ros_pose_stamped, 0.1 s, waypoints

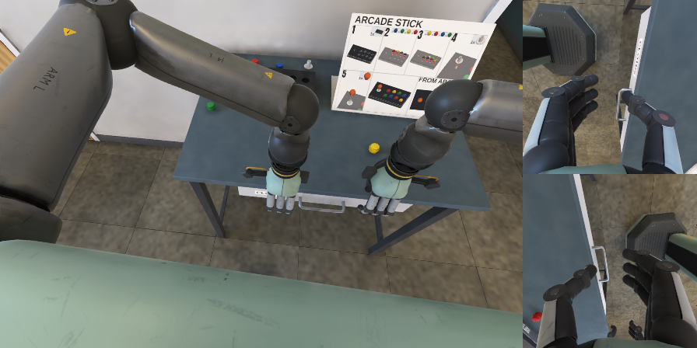R 419 -230 900, 1 1 -100, -100 1 -1, 39, tips 0 -29 145, 23 27 147, 0 27 147, -23 27 146. L 400 -3 881, 0 0 -100, 100 -1 0, 35, tips 0 27 145, 23 -25 147, 0 -25 147, -23 -25 147. Base. Head 8 60. Camera 120 9 1478, 49 7 -87, 14 -99 0
right_pose: {position: {x: 0.4193, y: -0.2296, z: 0.9005}, orientation: {x: -0.705, y: 0.709, z: 0.002, w: 0.006}}
right_gripper: {position: 0.0387}
right_thumb: {thumb_x: 0.0000, thumb_y: -0.0291, thumb_z: 0.1451}
right_index: {index_x: 0.0230, index_y: 0.0268, index_z: 0.1466}
right_middle: {middle_x: 0.0000, middle_y: 0.0273, middle_z: 0.1466}
right_ring: {ring_x: -0.0230, ring_y: 0.0268, ring_z: 0.1465}
left_pose: {position: {x: 0.4001, y: -0.0029, z: 0.8815}, orientation: {x: -0.711, y: -0.704, z: 0.000, w: 0.001}}
left_gripper: {position: 0.0349}
left_thumb: {thumb_x: 0.0000, thumb_y: 0.0272, thumb_z: 0.1449}
left_index: {index_x: 0.0230, index_y: -0.0253, index_z: 0.1467}
left_middle: {middle_x: 0.0000, middle_y: -0.0255, middle_z: 0.1467}
left_ring: {ring_x: -0.0230, ring_y: -0.0255, ring_z: 0.1470}
base: {forward: 0.0000, left: 0.0000, turn_left: 0.000}
head: {pan: 0.139, tilt: 1.045}

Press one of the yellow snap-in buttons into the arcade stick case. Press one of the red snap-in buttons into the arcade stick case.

right_pose: {position: {x: 0.4205, y: -0.2307, z: 0.8996}, orientation: {x: -0.705, y: 0.709, z: -0.001, w: 0.008}}
right_gripper: {position: 0.0389}
right_thumb: {thumb_x: 0.0000, thumb_y: -0.0297, thumb_z: 0.1452}
right_index: {index_x: 0.0230, index_y: 0.0273, index_z: 0.1464}
right_ring: {ring_x: -0.0230, ring_y: 0.0263, ring_z: 0.1463}
left_pose: {position: {x: 0.4009, y: -0.0035, z: 0.8810}, orientation: {x: -0.710, y: -0.704, z: 0.000, w: 0.002}}
left_gripper: {position: 0.0353}
left_thumb: {thumb_x: 0.0000, thumb_y: 0.0277, thumb_z: 0.1449}
left_index: {index_x: 0.0230, index_y: -0.0255, index_z: 0.1467}
left_middle: {middle_x: 0.0000, middle_y: -0.0263, middle_z: 0.1469}
left_ring: {ring_x: -0.0230, ring_y: -0.0256, ring_z: 0.1470}
base: {forward: 0.0976, left: -0.0272, turn_left: -0.002}
head: {pan: 0.137, tilt: 1.042}
